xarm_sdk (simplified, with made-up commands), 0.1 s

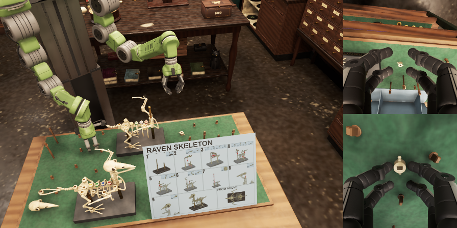R 415 -163 28, -1 -5 -100, 98 -19 0, 23, tips 19 -19 146, 18 20 147, -18 19 147, -18 -19 147. L 489 300 182, 19 -9 -98, 44 90 0, 24, tips 18 20 147, 18 -20 146, -18 -19 146, -18 19 146. Base. Camera 1314 -307 979, -59 42 -69, 61 79 -4
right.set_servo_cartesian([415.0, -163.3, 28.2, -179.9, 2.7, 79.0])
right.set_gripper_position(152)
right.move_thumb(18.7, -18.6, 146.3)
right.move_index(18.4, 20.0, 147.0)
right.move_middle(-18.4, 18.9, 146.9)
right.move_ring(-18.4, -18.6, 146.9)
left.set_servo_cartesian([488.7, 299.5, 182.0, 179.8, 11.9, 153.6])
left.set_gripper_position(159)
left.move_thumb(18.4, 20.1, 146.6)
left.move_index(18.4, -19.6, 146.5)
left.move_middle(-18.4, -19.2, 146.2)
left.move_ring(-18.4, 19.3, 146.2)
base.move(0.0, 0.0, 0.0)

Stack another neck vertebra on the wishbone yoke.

right.set_servo_cartesian([414.7, -163.2, 27.5, -179.8, 2.7, 79.1])
right.set_gripper_position(26)
right.move_thumb(18.7, -14.7, 147.3)
right.move_index(18.4, 14.4, 146.9)
right.move_middle(-18.4, 12.9, 146.9)
right.move_ring(-18.4, -12.7, 146.9)
left.set_servo_cartesian([488.8, 299.6, 182.0, 179.8, 11.9, 153.6])
left.set_gripper_position(160)
left.move_index(18.4, -19.7, 146.1)
left.move_middle(-18.4, -19.6, 146.2)
left.move_ring(-18.4, 19.6, 146.3)
base.move(0.0, -0.1, 0.0)
